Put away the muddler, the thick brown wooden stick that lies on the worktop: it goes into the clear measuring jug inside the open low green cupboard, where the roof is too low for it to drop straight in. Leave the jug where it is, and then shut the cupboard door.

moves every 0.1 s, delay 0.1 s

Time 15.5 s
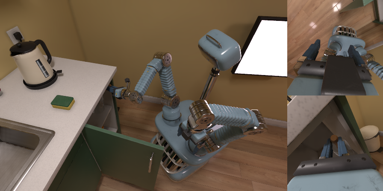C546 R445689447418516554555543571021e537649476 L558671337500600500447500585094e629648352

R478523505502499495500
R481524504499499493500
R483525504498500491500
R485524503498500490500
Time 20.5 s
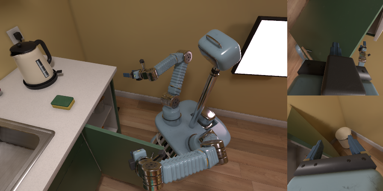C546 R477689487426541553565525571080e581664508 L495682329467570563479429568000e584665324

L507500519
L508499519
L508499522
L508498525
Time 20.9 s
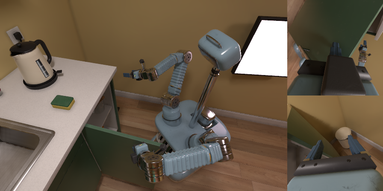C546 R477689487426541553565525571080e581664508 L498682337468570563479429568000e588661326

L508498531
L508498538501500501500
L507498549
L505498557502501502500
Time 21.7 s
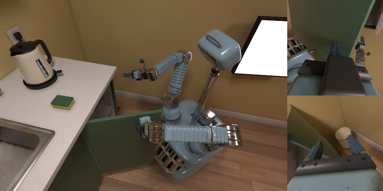C546 R477689487426541553565525571080e581664508 L499682375466567566482426565000e599653337

L478498562505500505500
L473498561505500507500
L468498557506499508500
L464497552506499509500
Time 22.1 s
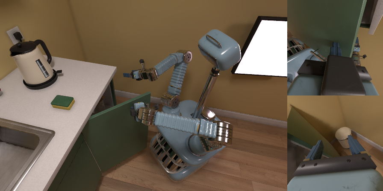C546 R477690487426541553565525571080e581664508 L489682400461560570488421561000e591653340

L462497545507498509500
L462498540507497510500
L462498534506497510500
L463497529506497510500
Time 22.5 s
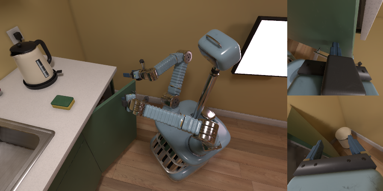C546 R477690487426541553565525571080e581664508 L474682418453549574496416554000e578657345

L464498524506496509500
L466498519506496509500
L469498516505496509500
L471498512505496508500
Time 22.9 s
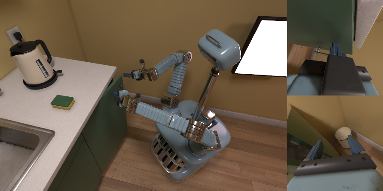C546 R477690487426541553565525571080e581664508 L460682427445537575504412547000e566662349

L476497510505496507500
L479497508504497506500
L483498505503497505500
L486498504502498504500
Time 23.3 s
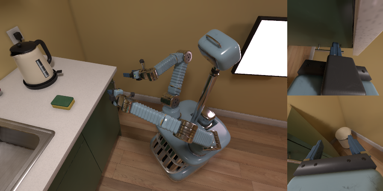C546 R477690487426541553565525571080e581664508 L450682432439528574510410543000e558667352

L491498503502498503500
L493497502502499503500
L494499501502499503500
L494499500
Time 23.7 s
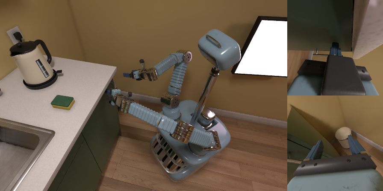C546 R477690487426541553565525571080e581664508 L446682433436524573513410541000e555670353

L498498501
hold
hold
L510498496
L521498490500500501540
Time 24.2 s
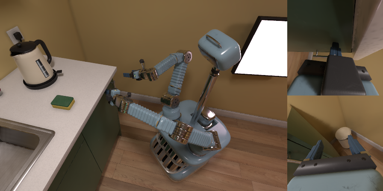C546 R477690487426541553565525571080e581664508 L445682433435523573514409540000e554671352

L535499482500500501540
L544500477500500500540
L548500475500500500540
L545500477500500500540
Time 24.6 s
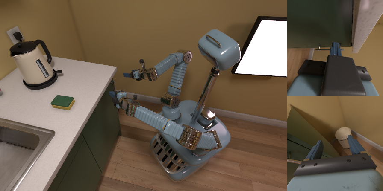C546 R477690487426541553565525571080e581664508 L457682427435522573514409540000e563667342

L535501483500501500540
L525500488500501500540
L513499494500501499540
L506499498500500499532
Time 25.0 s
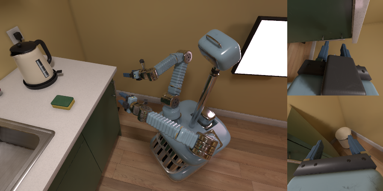C546 R477690487426541553565525571080e581664508 L471683419435522573514409540048e575665331

hold
hold
hold
hold
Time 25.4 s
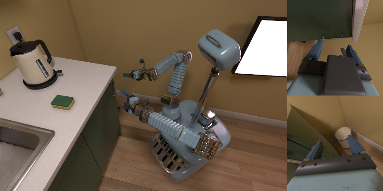C546 R477690487426541553565525571080e581664508 L473683419435522572513409540080e576664331

hold
hold
hold
hold
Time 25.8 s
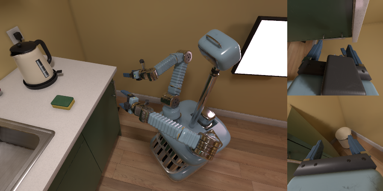C546 R477690487426541553565525571080e581664508 L473683419435522573513409540080e576664331

hold
hold
hold
hold
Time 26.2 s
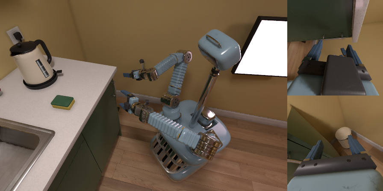C546 R477690487426541553565525571080e581664508 L472683419435522573513409540080e576664331

done
